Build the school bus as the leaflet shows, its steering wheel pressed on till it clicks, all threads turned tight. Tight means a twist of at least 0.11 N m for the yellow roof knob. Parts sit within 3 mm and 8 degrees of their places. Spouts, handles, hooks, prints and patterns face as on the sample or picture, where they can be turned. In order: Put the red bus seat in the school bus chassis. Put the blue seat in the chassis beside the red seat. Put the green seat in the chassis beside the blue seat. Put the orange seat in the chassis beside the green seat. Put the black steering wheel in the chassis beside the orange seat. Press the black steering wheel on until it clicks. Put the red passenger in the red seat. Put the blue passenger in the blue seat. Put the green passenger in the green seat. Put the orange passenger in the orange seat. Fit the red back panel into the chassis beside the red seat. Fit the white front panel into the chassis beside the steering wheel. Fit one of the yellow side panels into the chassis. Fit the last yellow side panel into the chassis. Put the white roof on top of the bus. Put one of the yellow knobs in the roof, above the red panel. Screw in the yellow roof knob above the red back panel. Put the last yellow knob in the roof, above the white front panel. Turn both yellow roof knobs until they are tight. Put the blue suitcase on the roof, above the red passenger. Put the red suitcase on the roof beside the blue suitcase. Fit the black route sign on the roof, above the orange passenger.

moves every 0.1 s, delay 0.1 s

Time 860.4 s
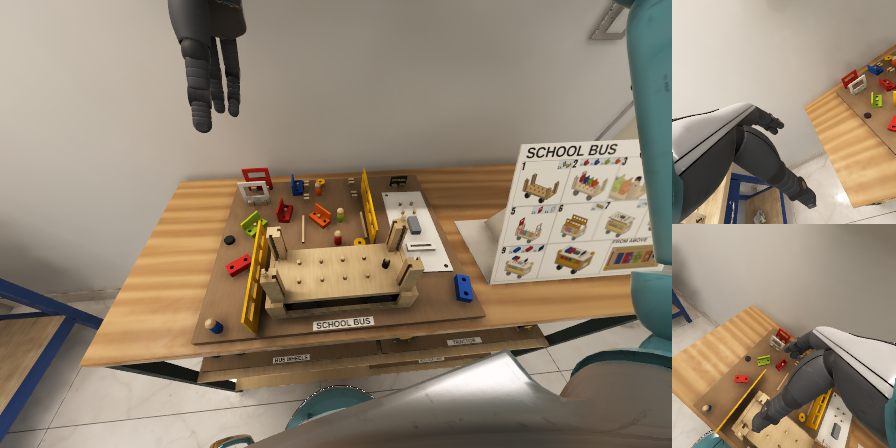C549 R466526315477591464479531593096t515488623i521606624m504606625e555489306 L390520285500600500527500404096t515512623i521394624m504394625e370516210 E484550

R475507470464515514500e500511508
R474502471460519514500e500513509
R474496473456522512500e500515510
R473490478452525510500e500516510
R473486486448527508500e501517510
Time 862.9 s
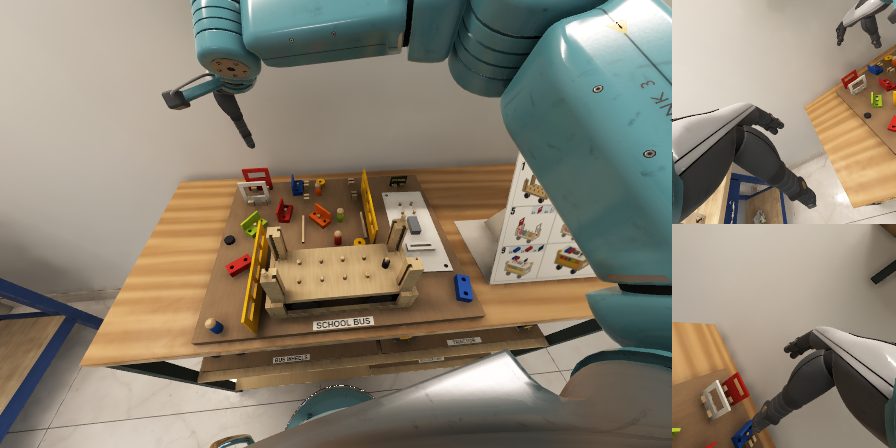C549 R454553363495597524455476586096t515488623i521606624m504606625e539505313 L390520285500600500527500404096t515512623i521394624m504394625e370516210 E484550

R523514492486528501500e493498497
R519511492489524500500e495499497
R516509493491520500500e495501499
R513506494493516500500e495498498
R510504495496511499500e497498498
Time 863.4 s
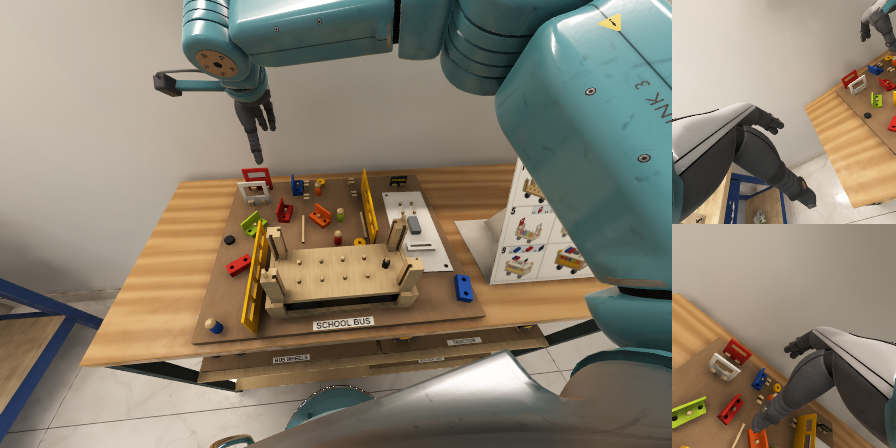C549 R465559358499600503499497600096t515488623i521606624m504606625e537505312 L390520285500600500527500404096t515512623i521394624m504394625e370516210 E484550

R506503496498507499500
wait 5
Ri501500500m501500500
Ri502500500m502500500
Ri502500500
hold
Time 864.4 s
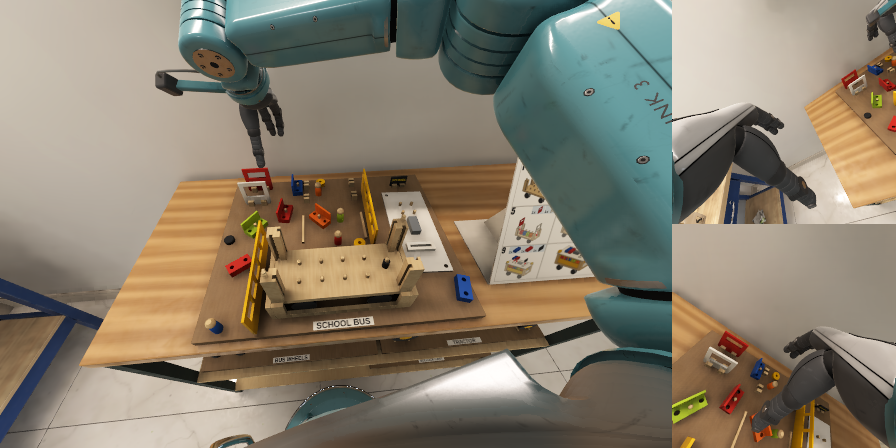C549 R467560357500600500508500600096t515488623i523605624m505606625e536504312 L390520285500600500527500404096t515512623i521394624m504394625e370516210 E484550

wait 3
R500499500t500503501i501493501m500496500
R500501500t500509501i501492501m500490500
R500515500t500511501i500493501m500489500
R500533500t500506500i500495500m500495500
R500546501t499500500i500499500
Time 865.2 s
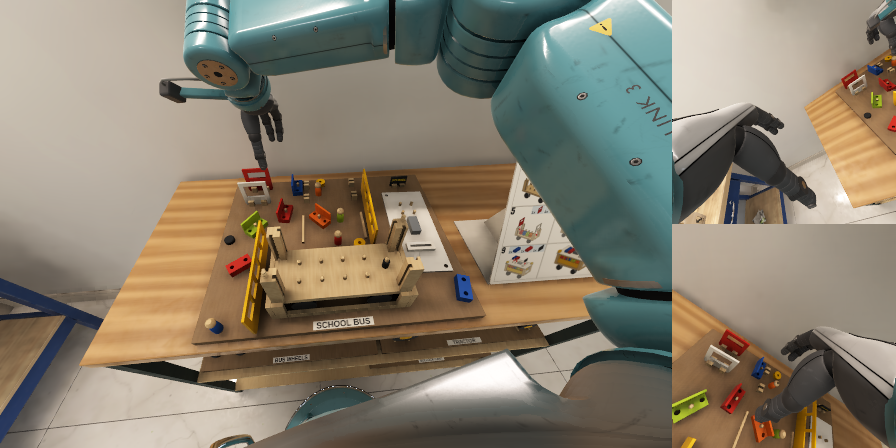C549 R467564357500600500508500600084t515498624i524597626m506596625e536505312 L390520285500600500527500404096t515512623i521394624m504394625e370516210 E484550

R500551500501500500500t500508501i500495500m500496500e494522507
R500551500t500502500i500499500m500498500e494522505
R500548500t500507500i500497500m500497500
R500543500t500497499i500501500m501500500e497528506
R500536500e500529506
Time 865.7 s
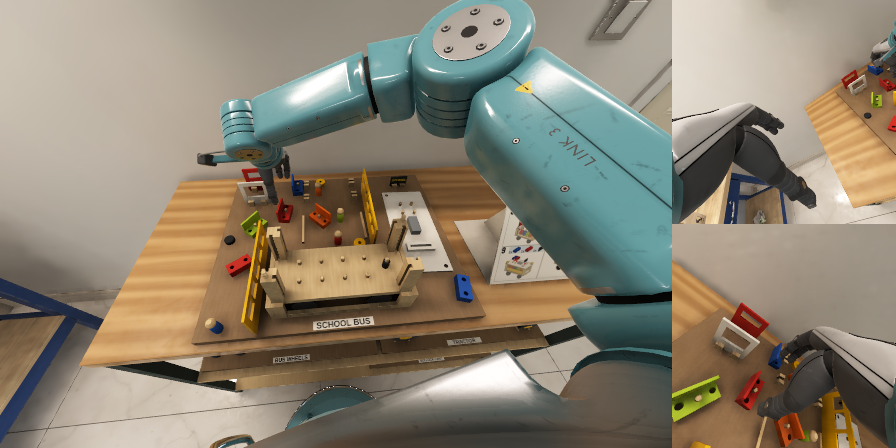C549 R467590357500600501508499600075t515503625i524593626m506594625e533517316 L390520285500600500527500404096t515512623i521394624m504394625e370516210 E484550

R500527500e499520503
R501519500m500501500
R500509500
R500503500
hold
